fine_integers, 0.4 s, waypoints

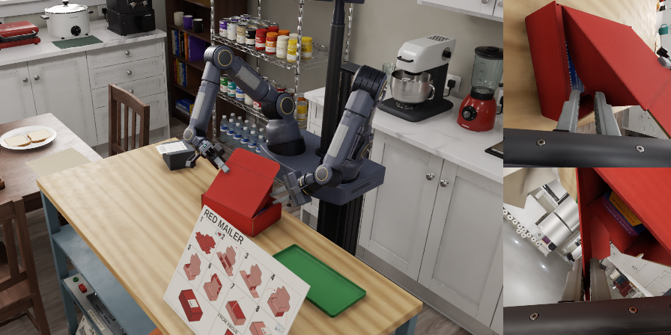R 470 -25 144, 8 97 -21, -60 -12 -79, 7. L 415 171 105, 31 -74 -60, -8 -65 76, 18. Base. Camera 1497 1282 1075, -58 -66 -48, -76 65 2
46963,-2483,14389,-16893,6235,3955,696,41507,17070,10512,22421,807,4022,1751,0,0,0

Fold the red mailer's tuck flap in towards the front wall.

46895,-2438,14337,-16872,6220,4002,148,40173,19264,18559,25121,1484,2443,1810,-3,-3,3
